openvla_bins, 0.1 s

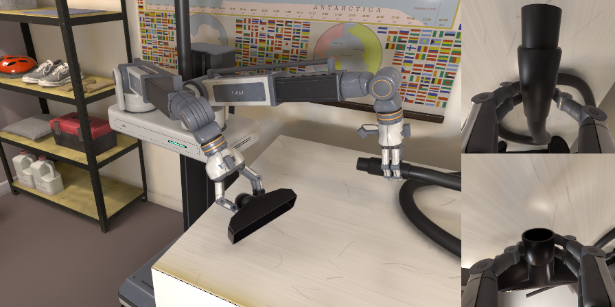R 39 121 828, 48 86 17, 80 -51 33, 37, tips 0 -26 144, 12 27 146, -12 27 146. L 443 43 918, 30 86 40, 54 -50 68, 38, tips 0 27 144, 12 -28 146, -12 -29 147. Camera 558, 1 -89 -45

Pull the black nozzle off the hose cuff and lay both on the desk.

126 130 131 127 120 134 44 128 128 128 128 128 128 128 128 128 136 129 130 129 141 132 48 128 128 128 128 128 128 128 128 128
